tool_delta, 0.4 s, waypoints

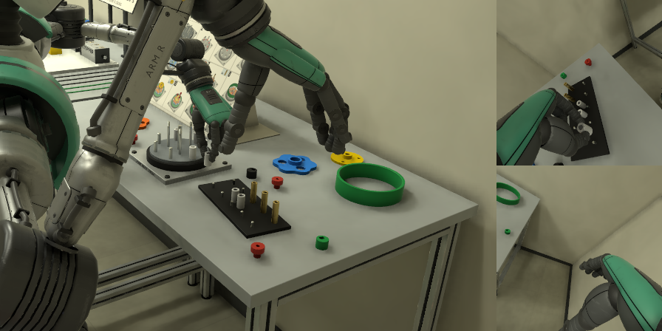R 51 256 636, 0 100 0, 95 0 32, 96, tips 15 -12 123, 21 106 124, 4 106 125, -13 107 122, -28 104 102. L -47 522 1198, 1 100 0, -66 0 75, 3, tips 16 -34 124, 16 -59 126, 7 -45 63, -10 -43 56, -22 -42 50. Base. Camera 1469, 3 41 91, 100 -7 0

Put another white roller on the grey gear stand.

R500500500500500500500 L509666488499501486497t501489497i502511497m500500500r500500500l500500500 B500500500
